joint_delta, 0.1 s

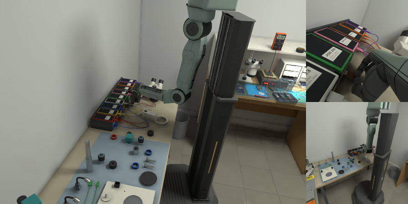R joints 40 0 83 -33 -59 82, 402 -373 775, 23 -6 -97, -27 -96 0, 0, tips 22 47 129, 26 64 131, 8 54 76, -13 52 68. Torso joints 765. Base. Camera 406 1177 1745, -9 -85 -52, -100 7 6

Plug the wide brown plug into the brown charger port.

R500500501500501499501t502507496i501493496m500500500r500500500
